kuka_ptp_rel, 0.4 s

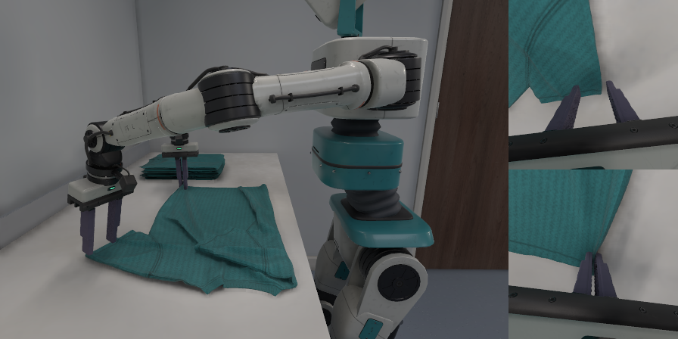R joints 86 35 -112 56 -78 70 -74, 578 -325 14, -3 0 -100, 100 7 -3, 6. L joints 85 25 -103 56 94 -60 4, 654 186 44, 23 -13 -97, 46 89 -1, 51. Torso joints 379. Base. Camera 295 856 399, 1 -97 -26, -100 -1 1

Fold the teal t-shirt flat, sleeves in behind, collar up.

R: GRIP(7.2)
L: PTP_REL {A1 -1.58, A2 -2.11, A3 -0.45, A4 -4.86, A5 2.84, A6 1.05, A7 -3.40}
